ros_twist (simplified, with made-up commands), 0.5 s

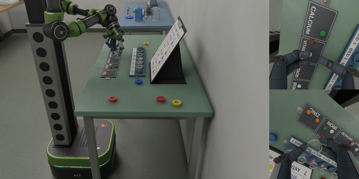R 322 -67 121, 0 0 -100, -63 78 0, 29, tips 0 -24 145, 12 22 147, -12 23 146. L 275 197 59, 6 0 -100, 98 20 6, 18, tips 0 18 129, 12 -17 130, -12 -17 131. Base. Camera 500 -1462 655, -5 87 -49, 100 4 -2

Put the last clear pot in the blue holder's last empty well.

right_twist: {linear: {x: 0.103, y: 0.215, z: 0.000}, angular: {x: 0.01, y: -0.01, z: 0.53}}
right_gripper: {position: 0.014}
right_thumb: {thumb_x: 0.000, thumb_y: 0.000, thumb_z: 0.000}
right_index: {index_x: 0.000, index_y: 0.000, index_z: 0.000}
right_middle: {middle_x: 0.000, middle_y: 0.000, middle_z: 0.000}
left_twist: {linear: {x: -0.016, y: 0.024, z: -0.056}, angular: {x: 0.00, y: 0.00, z: 0.00}}
left_gripper: {position: 0.018}
left_thumb: {thumb_x: 0.000, thumb_y: 0.000, thumb_z: 0.000}
left_index: {index_x: 0.000, index_y: 0.000, index_z: 0.000}
left_middle: {middle_x: 0.000, middle_y: 0.000, middle_z: 0.000}
cmd_vel: {linear: {x: 0.000, y: 0.000}, angular: {z: 0.000}}
